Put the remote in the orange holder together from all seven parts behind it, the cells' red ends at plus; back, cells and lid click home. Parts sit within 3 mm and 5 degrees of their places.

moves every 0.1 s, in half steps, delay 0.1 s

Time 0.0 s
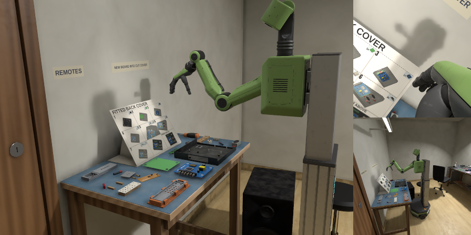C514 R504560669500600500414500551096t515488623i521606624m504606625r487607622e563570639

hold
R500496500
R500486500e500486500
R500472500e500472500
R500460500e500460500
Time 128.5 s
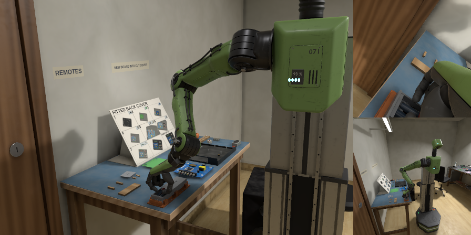C514 R481629500498600500412498548009t517529608i518564608m506543573r490541565e507534545

R509500516
R508500514
R508502509
R505502504499500498500
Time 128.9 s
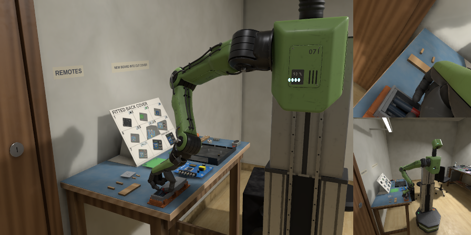C514 R482629503499600501412499548009t517529607i518564608m507544574r490540566e506532545

hold
R500500500
hold
hold
hold
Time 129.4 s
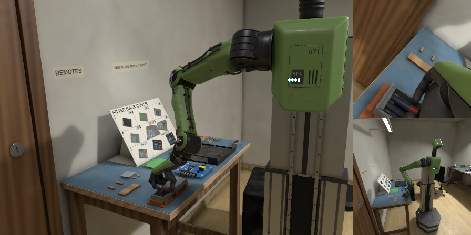C514 R483629504500600500412500548009t517530607i518564608m507544574r490540566e506531545

Rt500505500i500495500
hold
hold
Rt500502500i500495500
Ri500495500
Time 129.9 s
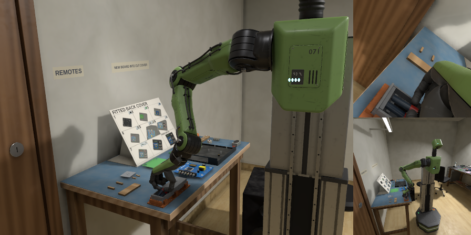C514 R483629504500600500412500548002t517534607i518559608m507544574r490540566e506531545

Rt500502500i500495500
Rt500498500i500497500
Rt500501498i500498498
Rt501504497i501495497m500500497r500500497
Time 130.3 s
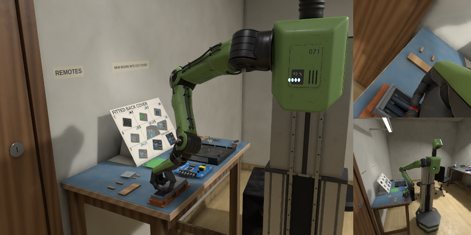C514 R483629504500600500412499548001t517534607i519556608m507544574r490540566e506531545

Rt501508496i501494496
Rt501507497m500500497r500500497
Rt501508496i502492496m500500497r500500497
Rm500500497
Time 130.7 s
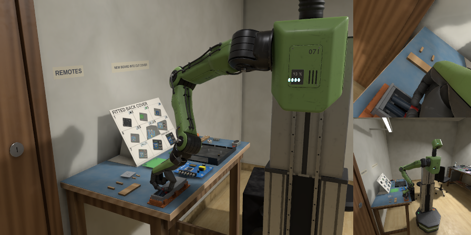C514 R483629504500600500412500548000t517535606i519556608m507544570r490540562e506531545

Rm500500497r500500497
Rm500500497r500501497
hold
R499498498t500507497m500500497r500501498
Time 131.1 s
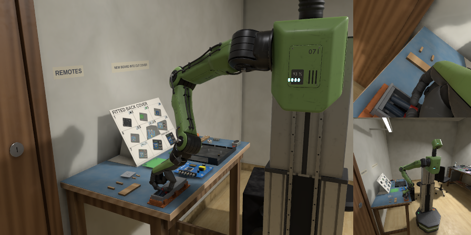C514 R483629504500600500412499548000t518535606i520556608m507544567r490541558e506531546

R498498497501500502500
Rm500500497r500501498
R499498494
hold
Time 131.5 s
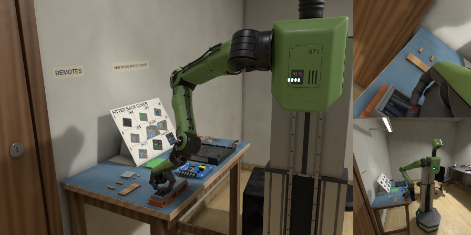C514 R482629504499600501413499549000t518536606i520556608m507544564r490542557e506532545

R499500494m500501499r500501499
hold
hold
R501498497
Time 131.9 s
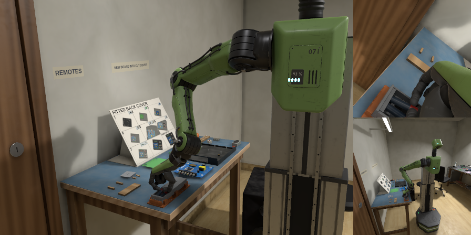C514 R482629504499600501413498549000t518536606i520556608m507545563r490543555e506532545

hold
hold
hold
R500500496t501505498i500493496
Rt500502499i500498499
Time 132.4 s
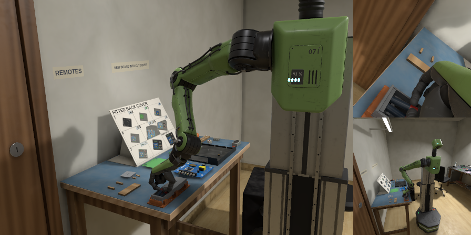C514 R482629504499600501413498549000t518536606i520556608m507545562r490543555e506532545

Rt500499500i500501500
Rt500498500i500503500
Rt500496501i500504500
Rt500496500i500504500
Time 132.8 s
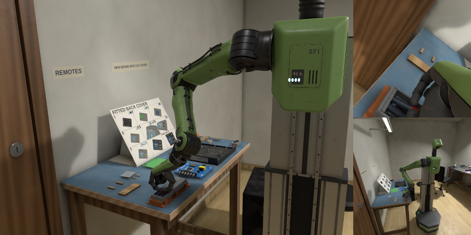C514 R482629503499600501412499548002t517534606i520558608m507545562r490543555e506532545

Rt500498500i499504500m500499505r500498505
Rm500499506r500499505
Rm500501507r500500506
Rm500500506r500499506
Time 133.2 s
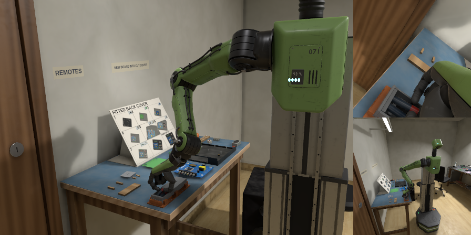C514 R482629503499600501412499548006t517532606i519562608m507544567r490542560e506532545

Rm500500505
Rm500499504r500499503
hold
Rr500500501
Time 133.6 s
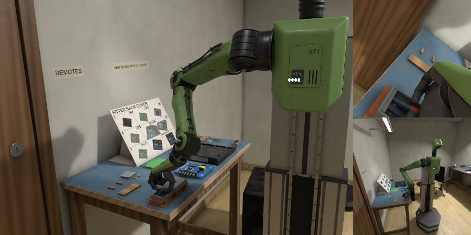C514 R482629503499600501412499548006t517532606i518562608m507544574r490541565e506532545

R498496501
R498492501498500501500i499500499
R499490503
R501490502501500502500
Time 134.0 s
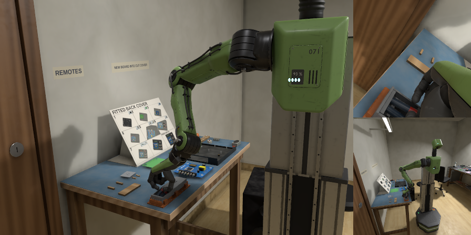C514 R482628503498600500412498548006t517532606i518562608m507543574r490541566e504530545

hold
R502498499500500500500
hold
Rt500504500i500496500
Rt500505500
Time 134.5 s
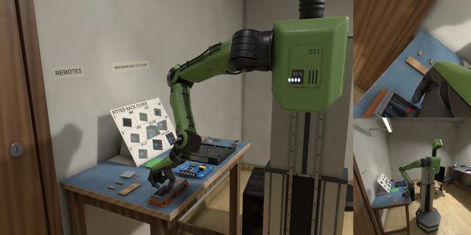C514 R482627503498600500412498548006t517532606i518562607m507543574r490541566e503529544

Ri500496500
Ri500495500
hold
Rt500501500i501495500
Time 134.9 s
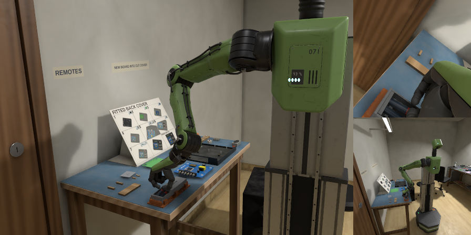C514 R482627503498600501412498548000t517536606i518558608m507543574r490541566e503529544

Rt500502500i501495500
Rt500502500
Rt500504500
Rt500504500
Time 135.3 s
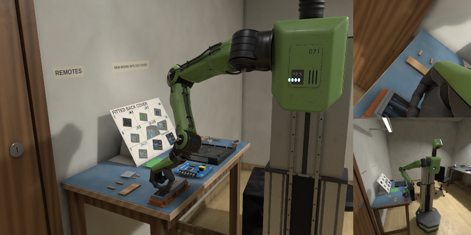C514 R482627503498600501412498548000t517538606i519552608m507543574r490541566e503529544

Rt500504500
Rt500501498i500497498m500500499r500500499
Rt500502498m500500497r500500497
Rt501502498
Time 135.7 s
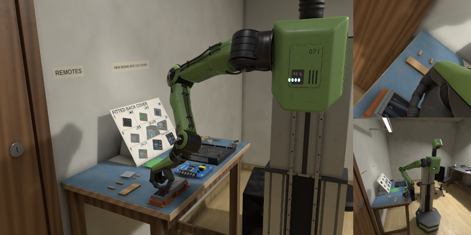C514 R482627503498600500412498548000t517540607i519552608m507544574r490541566e503529544

Rt501502499m500500497r500500497
R500498500m500500497r500501498
Rr500501498
hold
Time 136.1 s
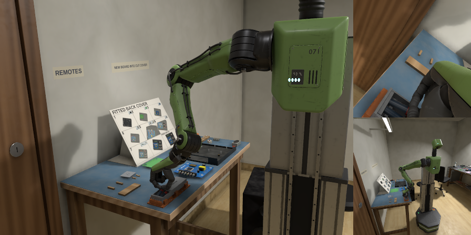C514 R482627503498600500412498548000t517540606i519551608m507544570r490541562e503529544

hold
R500502500
R499504498
R499504498
R498504497
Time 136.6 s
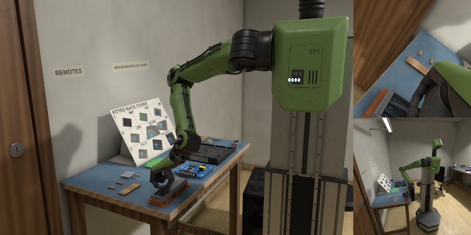C514 R482628503498600501412498548000t517540606i519551608m507544569r490542561e504530545

R498506497m500500499
R498508497t500501499
Ri500498499
R496506498500500500500t501502499i501498499
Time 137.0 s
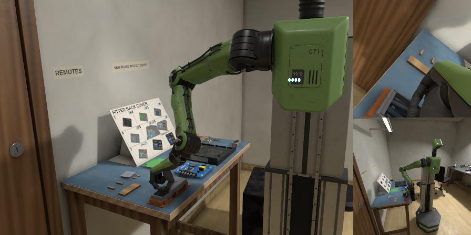C514 R482629503498600501412498548000t517540606i519551607m507544568r490542561e505531545

R496508498t501505497i501495497r500500499
R498508497t501505498m500500497r500500497
R499506498t501507497i501493496
Rm500500497r500501497
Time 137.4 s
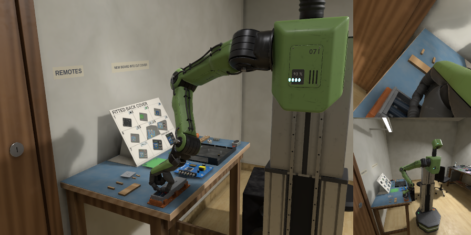C514 R481630502498600501412498548000t517540605i519551607m507544567r490542560e506533545

R497504499t501508497m500501498
hold
Rt502508497m500501498r499501499
hold
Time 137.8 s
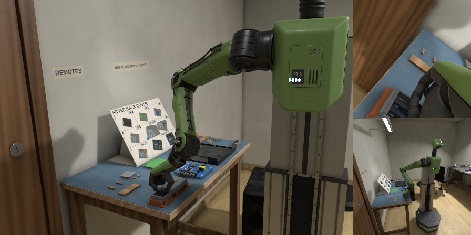C514 R481630502498600501412498548000t517540605i520550606m507545564r490543557e507534545

hold
R499502498500500500500
hold
Rt502507497r500500499
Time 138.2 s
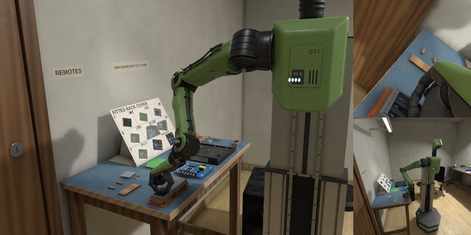C514 R481630502499600501412498548000t517540605i520550607m507545563r489543556e507534545

hold
R500502500
R500504500
R498506501e497504499
R497510499e497506499
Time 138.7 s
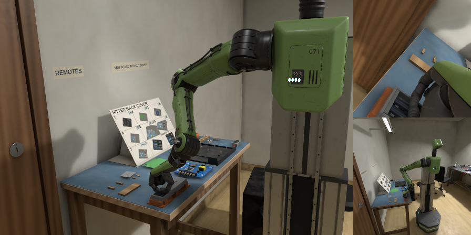C514 R481630502499600501413498548000t517540605i520550607m507545563r489543555e507534545

R497512499e500510500
R497514499e505512501
R498518501e508514502
R498522501e508518502
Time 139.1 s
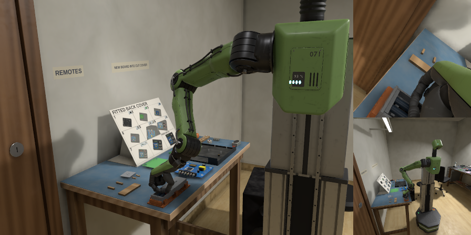C514 R481630502497600501413497548000t517541605i520550606m507545563r489543555e506534545

R498526501e511522503
R496502500499500498500e503500501
R496502500499500498500e505498501
Re508504502
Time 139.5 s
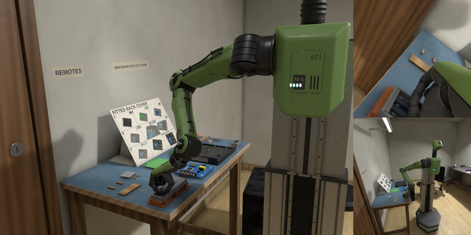C514 R482630502497600501412497548000t517541605i520551606m507545563r489543555e504534545

hold
hold
R501502502
R503498501t501505498i500495498m500501499
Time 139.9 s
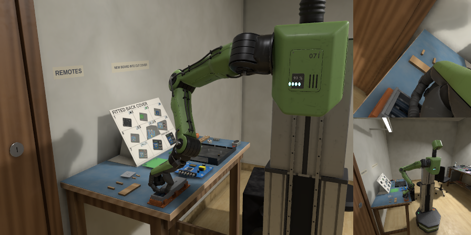C514 R481630502497600501413497549000t517541605i520551607m507545563r489543555e504534544

R503498498t501500500i500499500
R504496495i500499500m500499502r501499502
R504498495m499498504r501499503
Ri500499499m499499504r500499504
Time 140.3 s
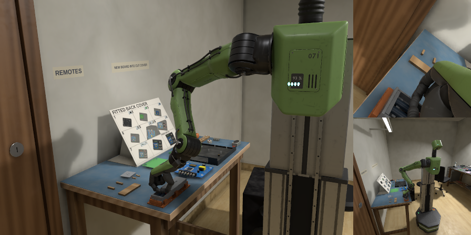C514 R481630502497600501413497548000t517540606i520551607m507545562r489543556e504534545

Rm500500503r500499503
Rm500500502
hold
Rm500500501
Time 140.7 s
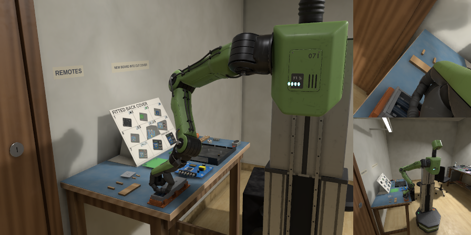C514 R482630502497600501413497548000t517539606i520551607m506544567r490541560e505534545

Rm500500501
R503500501
hold
hold
Rr500500501
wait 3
R500502500
hold
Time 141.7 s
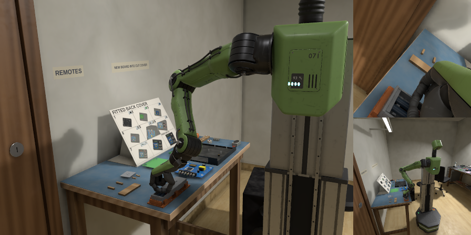C514 R482630502497600501413497548000t517539606i520551607m506544568r490541561e505534545

R500504500
R500506500e500506500
R500508500e497508499
R500512500e500512500
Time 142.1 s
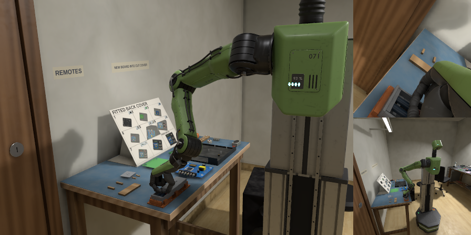C514 R482630502497600501413497549000t517540605i520552606m506544568r490541561e504535545

R497514499t501503499i501496499e505514501
R497518499t501506497i501493497m500500498r500500498e508516502
R497522499t500502499i500497500m500500497r500501497e508520502
R498524497t500501500e511522503
